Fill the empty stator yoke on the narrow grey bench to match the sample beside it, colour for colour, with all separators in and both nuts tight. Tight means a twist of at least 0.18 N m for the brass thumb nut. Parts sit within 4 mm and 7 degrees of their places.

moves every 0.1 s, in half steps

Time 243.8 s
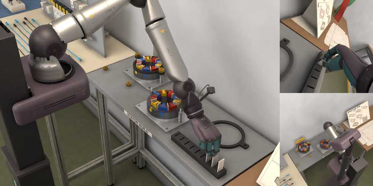C536 R559720469504600494559493420002t515538625i523556626m506556626r490540566l479539560e502604538

Rt500505500i500495500m500494500
Rt500503499i500499499m500499499
Rt501508497i499498499m500498498r500500499l500500499
Rt501513495i499497498m499497497r500500497l500500497
Rt501513495i499495498m499495497l501500497
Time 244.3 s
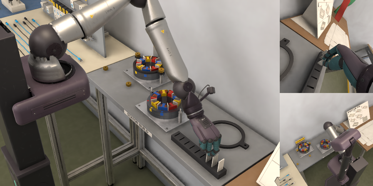C536 R559720469504600495559493420000t515541624i524555626m506555625r490540564l479539558e502604538

Ri499493498m499493497r500500497
Ri499493498r500500497l501501497
hold
R499490499r500500497l500500498
R499476499m500494497r500500497l500500498
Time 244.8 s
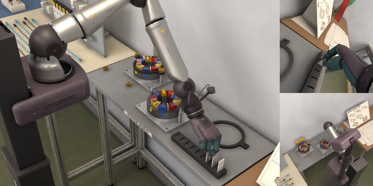C536 R559719469504600495559493420000t515540624i524554626m506554625r490540560l479539554e502604538

R499450499
R499422499r500501497l500501498
R496402507500498500500
R491392519500496500500
R480410549500490500500r499501499l500501499
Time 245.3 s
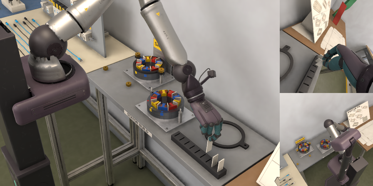C536 R559704470505600495560493420000t515540624i524554626m507554625r490541557l479540552e497589537

R468444587500480500500
R458476618500474500500
R452492634500470500500r500501499l500501499
R449498637500470503500
R449498637501468501500
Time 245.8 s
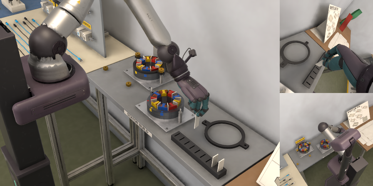C536 R551697494505600495573493432000t515540624i524554626m507554625r490542556l478542551e480582550

R449500637501468501500
R449500637500468500500
R449500637500468500500
R451500636500468500500
R451500636500470500500
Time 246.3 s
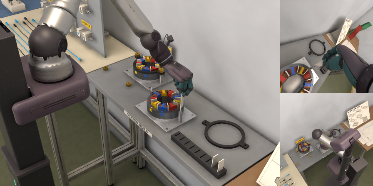C536 R539697527506600496588493453000t515540624i524554626m507554625r490542556l478542551e459581563

R451500636500470500500
R452500634501470501500
R453500630501470501500
R460508607501474501500
R471520574501482499500t502512496i498494497r500501500
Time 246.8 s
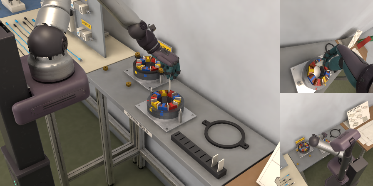C536 R530698554506600498596493473000t515540624i524554626m507554625r490542556l478542551e441583569

R485524538
R495516514500496500500
hold
hold
hold
hold
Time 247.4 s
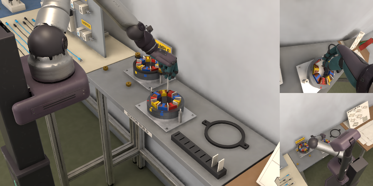C536 R529700558507600498597493476000t515540624i523554625m507554625r490543556l478542550e439586571

hold
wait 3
R500504497500494500500
R497510497499488499500
R498520496
R498526496
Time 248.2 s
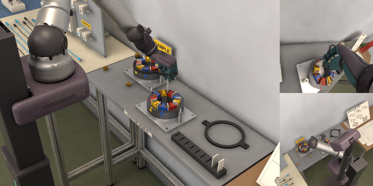C536 R528703558507600497598492481000t515540624i523554625m507554625r490543556l478542550e439587571

R500528497500498500500
R500526497
hold
hold
R500502497
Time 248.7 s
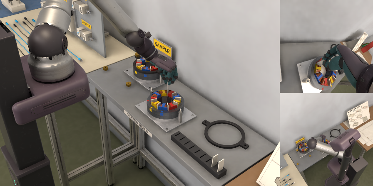C536 R529707558507600497598492481000t515540624i523554625m507554625r490543556l478542550e440591573

R500500497
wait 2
R500510497
R500522497
R500536497
R499542499
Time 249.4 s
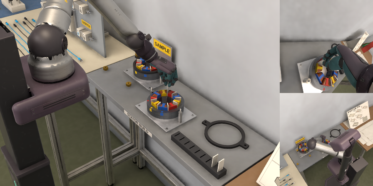C536 R529710558507600497598492481000t515540624i523554625m507554625r490543556l478542550e441594574

R500542497
R500536497
R500522497
hold
hold
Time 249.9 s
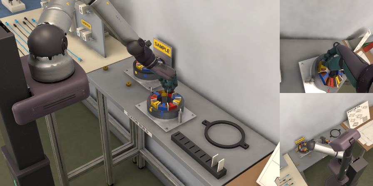C536 R529716558507600497598492481000t515540624i523554625m507553625r490543556l478542550e442601576

hold
Rt501506498i500497499m500497499
Rt500501500i500501500m500499500
Rt500498500i500502500m500502500
Rt500496500i500505500m500504500
